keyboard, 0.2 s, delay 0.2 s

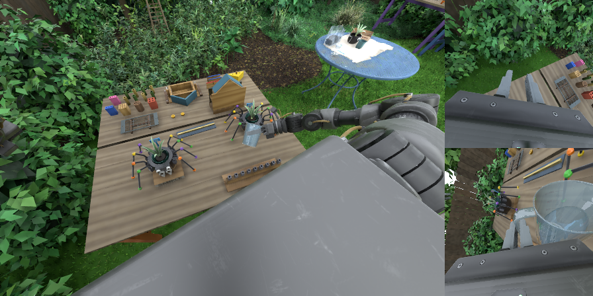R 136 586 463, -90 44 7, 38 69 61, 7. L -621 348 221, -69 69 20, 28 0 96, 28. Base. Camera 798, 0 84 54, 100 0 0

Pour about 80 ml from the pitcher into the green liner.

R> d9 w21 k1 q5 j2 x2
